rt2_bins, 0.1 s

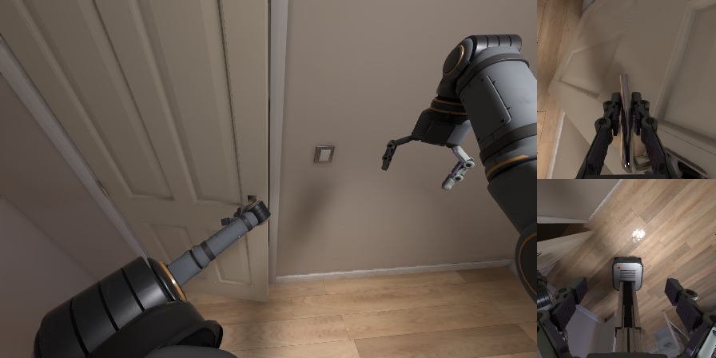R 601 30 1337, 0 0 -100, 0 -100 0, 106. L 439 513 986, 13 69 -71, 33 65 69, 16. Camera 118 60 1576, 62 53 -58, 65 -76 0

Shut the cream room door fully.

0 128 128 128 128 128 128 0 142 136 127 126 127 133 255
